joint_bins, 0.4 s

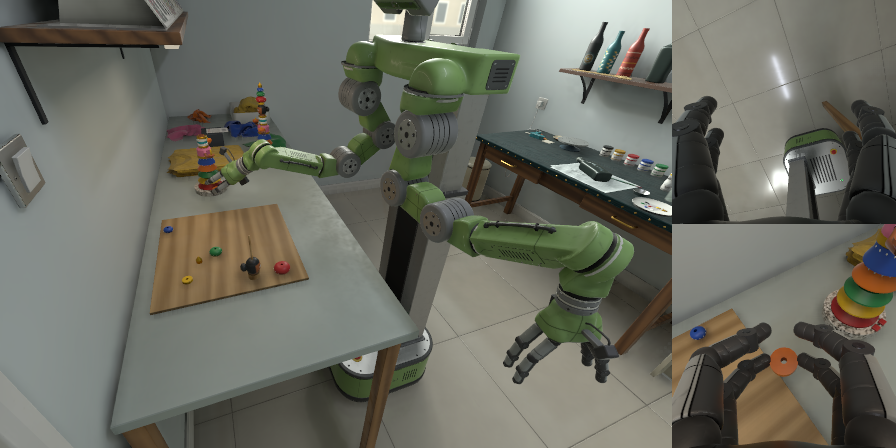R joints -5 -37 80 66 -13 -78 154, 587 -289 121, 67 -48 -57, -58 -82 0, 21, tips 18 -19 146, 18 17 145, -18 21 146, -18 -22 147. L joints 96 -14 89 44 52 -137 114, 29 660 124, -2 19 -98, 93 -36 -9, 126, tips 18 74 147, 18 -74 147, -18 -74 147, -18 74 147. Torso joints 645. Base. Camera 556 833 664, -31 -77 -56, -94 35 4

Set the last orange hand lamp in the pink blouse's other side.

151 143 146 132 150 96 113 41 128 128 128 128 128 128 128 128 128 128 128 128 128 128 129 128 129 127 128 255 128 128 128 128 128 128 128 128 128 128 128 128 127 128 128 128
